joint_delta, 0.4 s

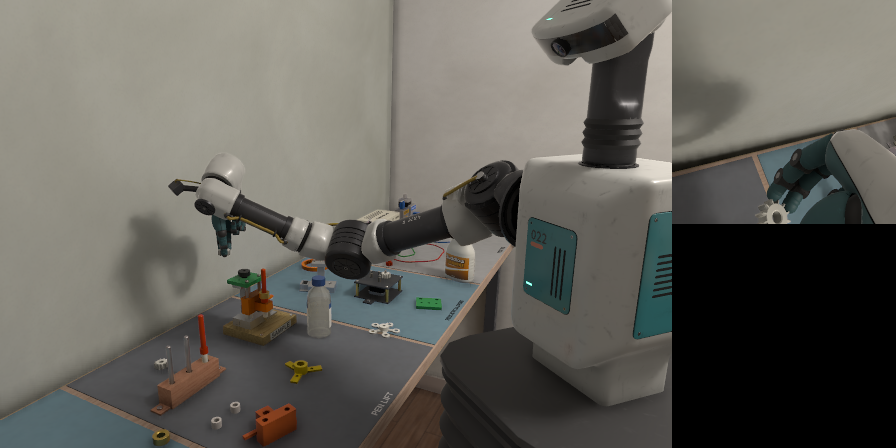R joints 43 48 68 0 -105 66, 419 -686 197, 0 0 -100, -15 -99 0, 22, tips 15 26 124, 24 64 125, 6 63 125, -10 41 58, -22 41 53. Torso joints 402. Base. Camera 533 488 567, -31 -91 -26, -95 32 -1

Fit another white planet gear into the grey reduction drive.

R503497498496500499485t500507498i500496499m500498499r500500500l501499501 B457515380
